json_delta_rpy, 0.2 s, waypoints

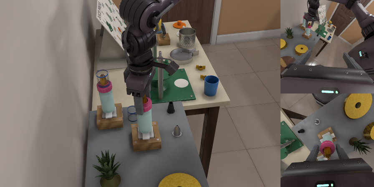R 519 -333 964, 0 0 -100, 47 88 0, 58. L 310 47 1181, -5 -87 -50, -90 -18 40, 110. Camera 592 245 1497, -9 -76 -65, -98 16 -6

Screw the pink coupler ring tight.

{"right": {"position": {"x": 0.0, "y": -0.1, "z": 0.0}, "rotation": {"roll": 0.0, "pitch": 0.0, "yaw": 3.3}}, "left": {"position": {"x": -0.6, "y": -0.3, "z": 0.3}, "rotation": {"roll": 0.0, "pitch": -0.1, "yaw": 0.0}}}
